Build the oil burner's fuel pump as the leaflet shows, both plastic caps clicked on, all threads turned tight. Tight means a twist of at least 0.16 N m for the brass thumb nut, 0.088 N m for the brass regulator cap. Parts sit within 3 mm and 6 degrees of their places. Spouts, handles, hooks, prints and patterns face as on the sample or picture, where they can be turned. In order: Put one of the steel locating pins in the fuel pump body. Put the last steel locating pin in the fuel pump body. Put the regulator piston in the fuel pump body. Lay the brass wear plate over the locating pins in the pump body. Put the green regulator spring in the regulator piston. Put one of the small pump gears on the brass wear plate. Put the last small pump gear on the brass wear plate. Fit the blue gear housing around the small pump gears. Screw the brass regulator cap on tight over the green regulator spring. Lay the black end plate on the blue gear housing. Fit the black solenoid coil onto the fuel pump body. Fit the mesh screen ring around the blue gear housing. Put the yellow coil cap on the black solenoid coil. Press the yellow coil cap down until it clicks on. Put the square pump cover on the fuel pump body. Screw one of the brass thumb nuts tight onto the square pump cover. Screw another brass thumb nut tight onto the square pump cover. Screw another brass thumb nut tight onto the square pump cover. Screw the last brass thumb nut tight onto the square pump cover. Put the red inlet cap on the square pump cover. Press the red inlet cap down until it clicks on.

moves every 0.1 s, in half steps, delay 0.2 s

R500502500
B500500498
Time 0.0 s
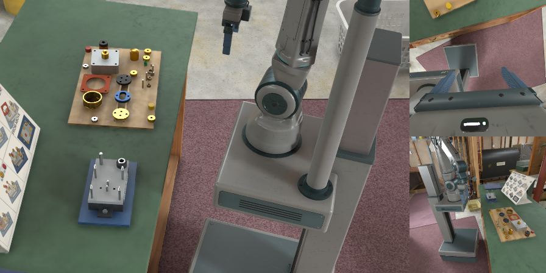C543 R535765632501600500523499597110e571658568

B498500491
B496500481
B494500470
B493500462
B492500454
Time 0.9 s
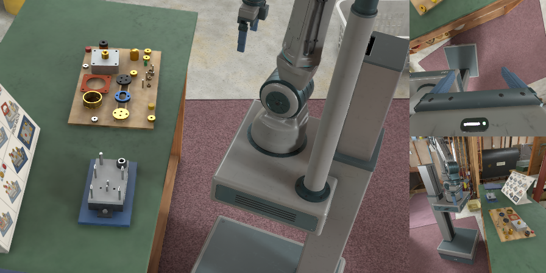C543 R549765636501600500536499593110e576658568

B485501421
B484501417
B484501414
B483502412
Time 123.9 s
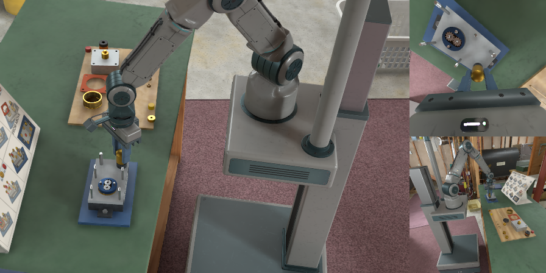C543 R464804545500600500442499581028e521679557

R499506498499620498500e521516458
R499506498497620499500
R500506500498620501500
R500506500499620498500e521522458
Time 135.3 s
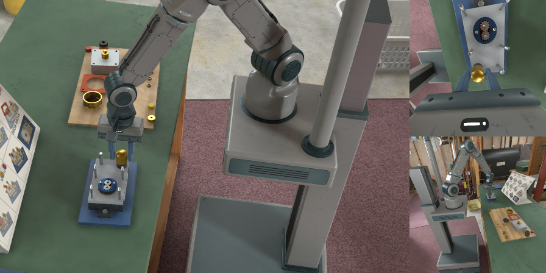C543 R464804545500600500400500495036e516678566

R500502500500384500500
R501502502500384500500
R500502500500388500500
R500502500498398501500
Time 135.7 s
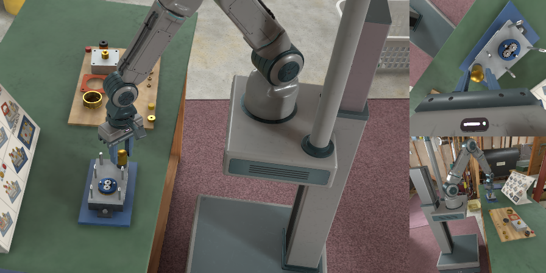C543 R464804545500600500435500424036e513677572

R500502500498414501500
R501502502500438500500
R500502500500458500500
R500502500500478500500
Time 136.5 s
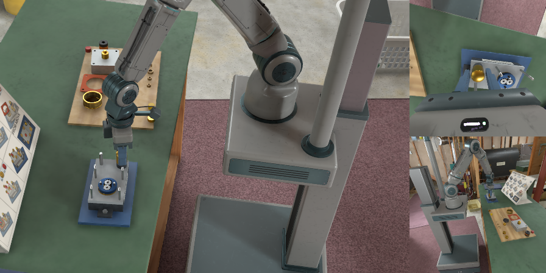C543 R464804545500600500521500402036e508678580

hold
hold
R500502500500508500500e508496493
R500502500500546500500e514494480
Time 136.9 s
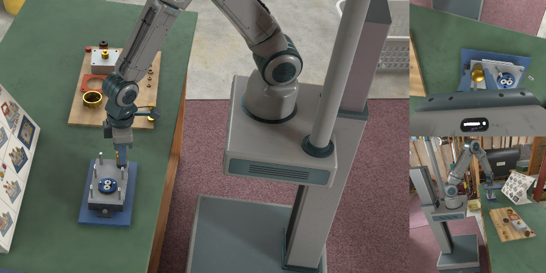C543 R464804545500600500522500402028e508678580

R500502500500588500500
R500502500500612500500
R500502500500616500500
R500502500500616500500
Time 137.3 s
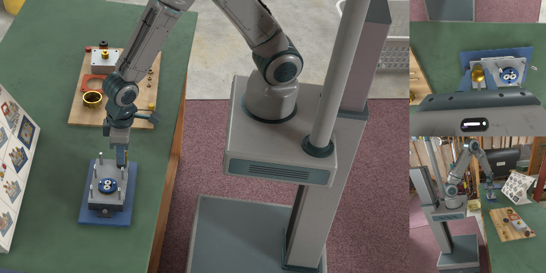C543 R464804545500600500492500400028e510678577

R500502500500618500500e523498464
R500502500500618500500
R500502500500616500500
R500502500499616498500
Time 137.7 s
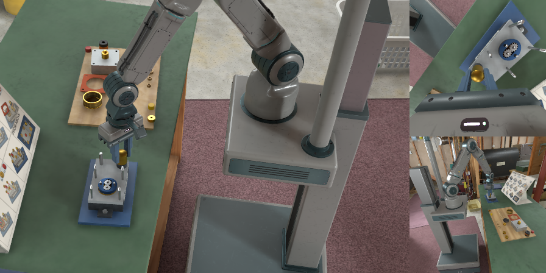C543 R464804545500600500421500438028e513677570

R500502500499618498500e521502465
R500502500499618498500
R500502500499616498500
R500502500499616498500
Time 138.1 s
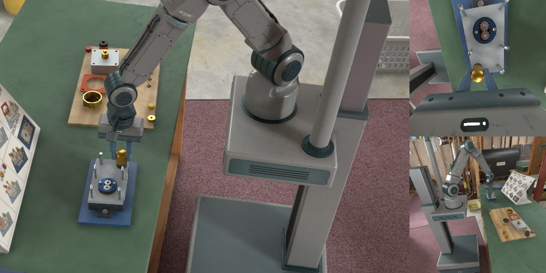C543 R464804545500600500401500516028e517678563

R500502500499616498500
R500502500499618498500e522508460
R500502500499618498500
R500502500499616498500
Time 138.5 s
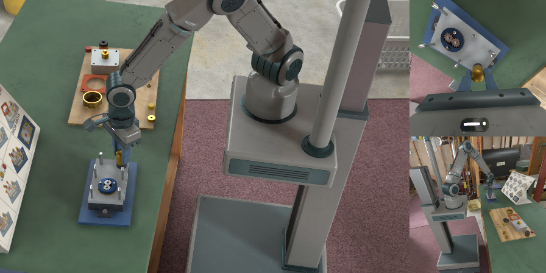C543 R464804545500600500444499583028e521679556

R500502500499616498500
R500502500499616498500
R500502500497618499500e522518460
R500502500500616500500
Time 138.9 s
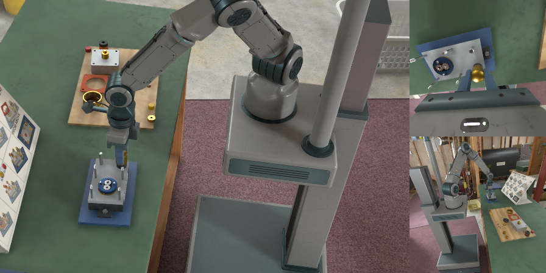C543 R464804545500600501523500597028e525682548

R500502500500616500500
R500502500500616500500
R500502500500618500500
R500502500500618500500e522528460
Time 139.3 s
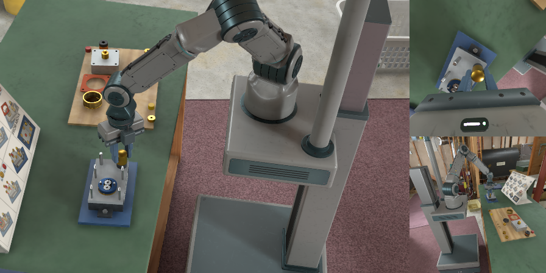C543 R464804545500600500581500558028e529686539

R500502500499618498500
R500502500499616498500e520532461
R500502500499608498500
R500502500499572498500
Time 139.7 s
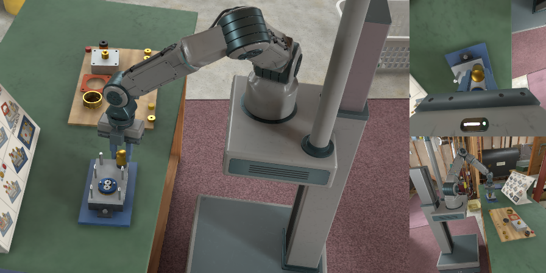C543 R464804545500600500595500469028e533692531

hold
hold
hold
R500502500500494500510
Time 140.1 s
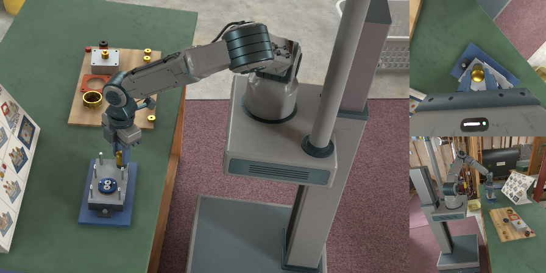C543 R464804545500600500567501426028e535697526

R500502500500482500508
R500502500499448498500
R501502502499412498500e487474528
R499502503498392501500
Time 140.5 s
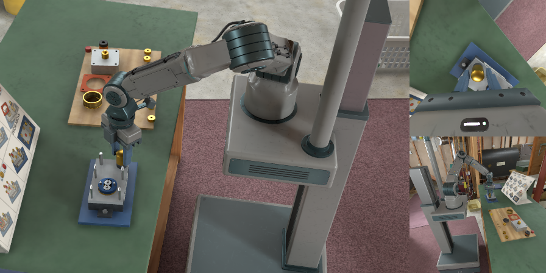C543 R464804545499600501571501430036e535696527

R503502501498388501500
R500502500500388500500
R500502500501388502500e487474534
R500502500501388502500
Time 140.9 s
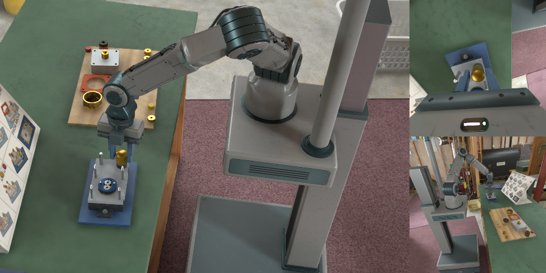C543 R464804545500600500599500490036e531690534

R501502502500390500500
R500502500500390500500
R500502500500388500500
R502502499500388500500
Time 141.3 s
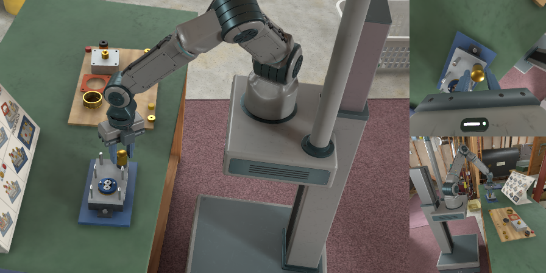C543 R464804545500600500578500563036e528686541

R501502502500388500500e486482537
R498500501500388500500
R500502500500388500500
R500502500498390501500
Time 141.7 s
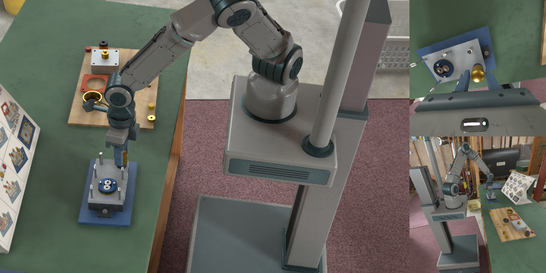C543 R464805545500600500510500599036e524682549

R501502502498390501500
R500502500501388502500e488490532
R500502500501388502500
R500502500500388500500
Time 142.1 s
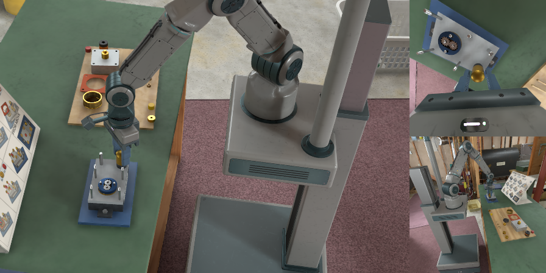C543 R464805545500600500437500578036e520679557

R499502503500390500500
R498502501500390500500e488494532
R502502499500390500500
R500502500500388500500
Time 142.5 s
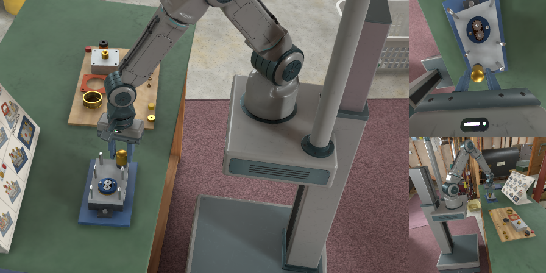C543 R464805545500600500401500510036e516678564

R501502502500390500500
R500502500500402500500
R500502500500416500500
R500502500498438501500e497496516
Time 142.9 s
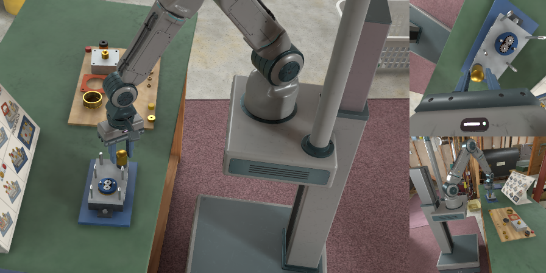C543 R464805545500600500422500437036e513678570

R501502502498456501500
R502502499500478500500
hold
R500502500500500500500
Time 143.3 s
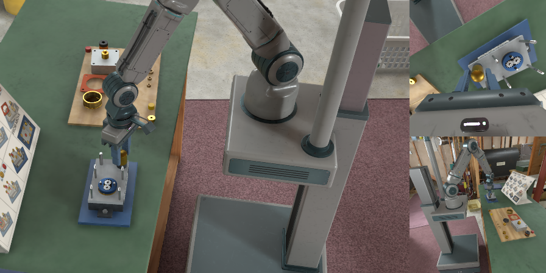C543 R464805545500600500459500409036e511678574

R500502500500500500480
hold
hold
hold
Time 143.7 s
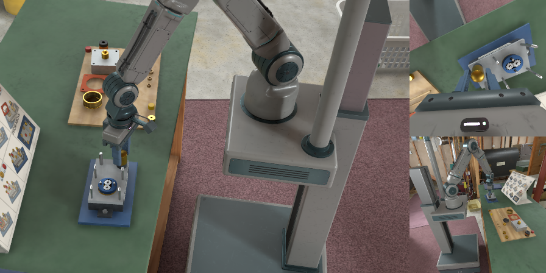C543 R464805545500600500463500407029e511678574

R500502500500508500500
R500502500500544500500
R500502500500586500500
R500502500500608500500
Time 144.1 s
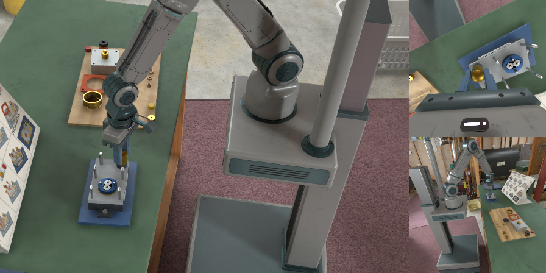C543 R464805545500600500461500408028e511678574

R500502500500612500500
R500502500500612500500
R500502500500614500500e523500464
R500502500499614498500
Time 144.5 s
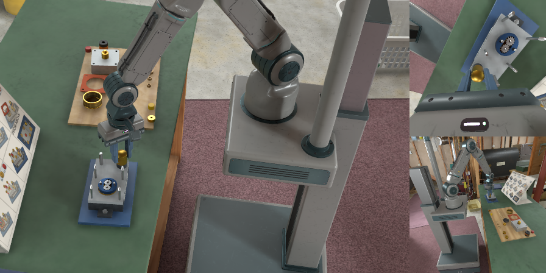C543 R464805545500600500412500452028e514678569

R500502500499612498500
R500502500499612498500
R500502500499612498500e521506463
R500502500499614498500
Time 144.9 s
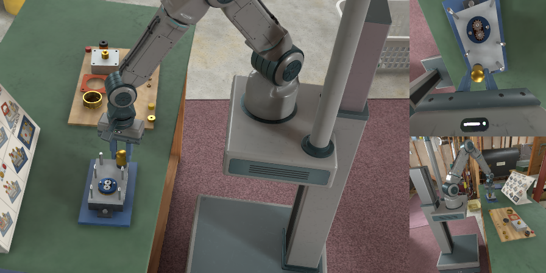C543 R464805545500600500404500529028e518678562

R500502500499614498500
R500502500499612498500
R500502500499612498500
R500502500499612498500e521512463
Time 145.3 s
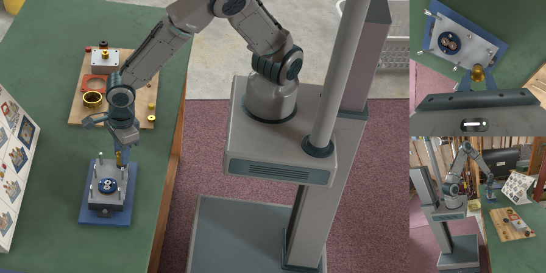C543 R464805545500600500454500589028e521680554

R500502500500614500500
R500502500500614500500
R500502500500612500500
R500502500500612500500e522520460
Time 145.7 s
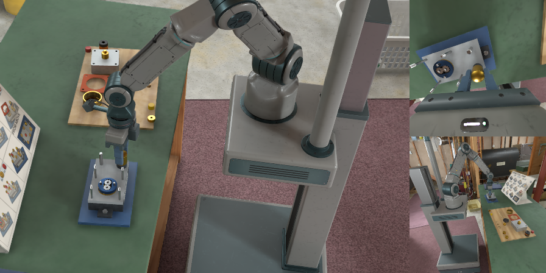C543 R464805545500600500531500595028e525683546

R500502500500610500500
R500502500500600500500
R500502500500586500500
R500502500500564500500e513516476
